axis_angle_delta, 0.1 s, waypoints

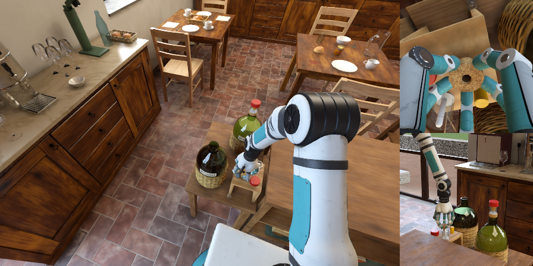R 509 165 192, 0 0 -100, 93 36 0, 37, tips 0 -27 145, 25 -9 145, 16 21 145, -15 22 145, -25 -8 145. Camera 15 216 1040, 59 23 -77, 37 -93 0

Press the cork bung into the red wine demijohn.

position: 0.1 1.0 5.1; gripper: 2.2; thumb: 0.0 2.7 -1.6; index: -3.6 1.2 -2.6; middle: -2.3 -3.1 -2.7; ring: 2.2 -3.1 -2.6; little: 3.6 1.1 -2.6
